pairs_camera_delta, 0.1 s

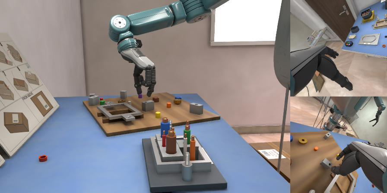R -3 -17 897, 1 98 22, 66 16 -73, 16, tips 15 25 125, 15 69 126, 6 43 74. L 442 10 7, 1 97 23, 49 -21 85, 96, tips 15 12 123, 21 -106 124, 4 -106 125. Base. Camera 267, -2 -97 -23

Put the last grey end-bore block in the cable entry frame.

R: position x=+1 y=+6 z=+3 rotation rx=+0.5 ry=-0.8 rz=-0.4 grip=-1 thumb thumb_x=+0 thumb_y=+0 thumb_z=+0 index index_x=+0 index_y=+0 index_z=+0 middle middle_x=+0 middle_y=+1 middle_z=-1 | L: position x=+0 y=+0 z=+0
